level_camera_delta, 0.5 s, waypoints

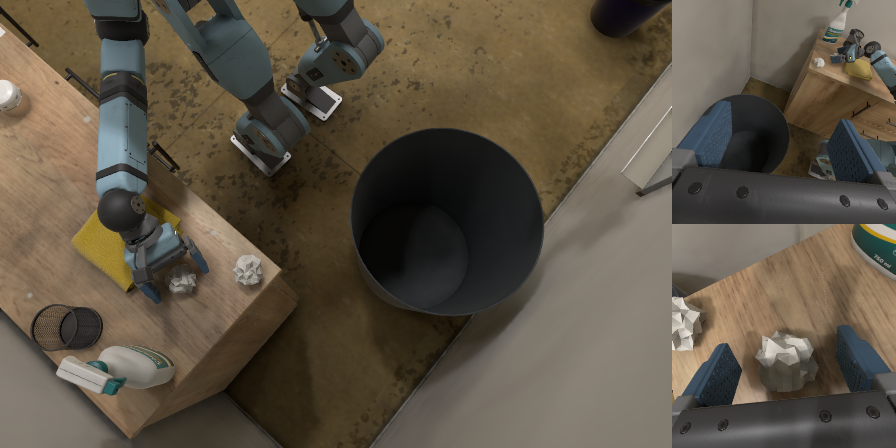R -303 922 108, 39 69 -60, -84 0 -55, 94. L 314 555 516, -45 44 -78, -88 -7 47, 94. Camera 1758, 0 97 23, 100 0 0

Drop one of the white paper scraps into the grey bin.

R501505497500500500442 L500500500
